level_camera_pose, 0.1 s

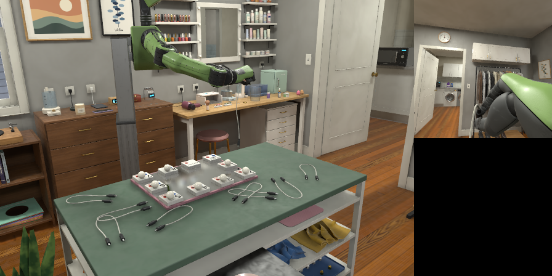R 185 199 1525, 36 58 73, 79 -61 9, 1, tips 15 36 124, 16 58 125, 6 44 66, -10 42 58. Base. Camera 1415, -1 29 96, 100 2 0
R546550631536558573579439509001t500500500i500500500m500500500r500500500 B500500500

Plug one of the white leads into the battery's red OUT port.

R546550631536558573579439509000t501505498i501495499
